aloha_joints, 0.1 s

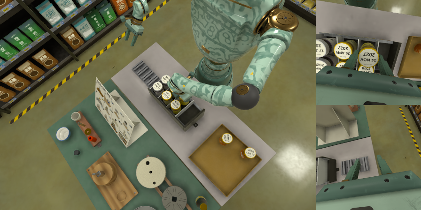R joints 34 86 -60 132 44 -58 -96, 410 -366 217, 64 0 -77, 1 -100 0, 50. L joints 96 24 -117 99 121 -80 88, 402 106 183, -15 1 -99, 10 99 0, 55. Torso joints 430. Base. Camera 656 395 1173, -11 -33 -94, -76 64 -13
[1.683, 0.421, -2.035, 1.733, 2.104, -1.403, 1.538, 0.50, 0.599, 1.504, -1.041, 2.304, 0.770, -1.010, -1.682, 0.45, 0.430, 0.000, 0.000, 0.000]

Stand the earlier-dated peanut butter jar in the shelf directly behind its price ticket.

[1.634, 0.411, -2.044, 1.704, 2.056, -1.374, 1.525, 0.43, 0.598, 1.504, -1.041, 2.305, 0.768, -1.010, -1.681, 0.45, 0.430, 0.000, 0.000, 0.000]
